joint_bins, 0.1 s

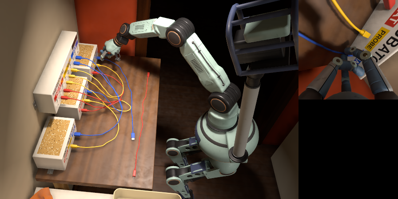R joints 35 34 80 50 33 -68, 604 -335 36, 61 -2 -80, 79 -3 61, 19, tips 0 29 103, 8 -8 143, -11 -7 144. Torso joints 148. Base. Camera 345 939 1129, -2 -67 -74, -100 -5 7

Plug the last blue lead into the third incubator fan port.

128 128 128 128 128 128 66 128 128 128 128 128 128 128 128 128 128 128 128 128
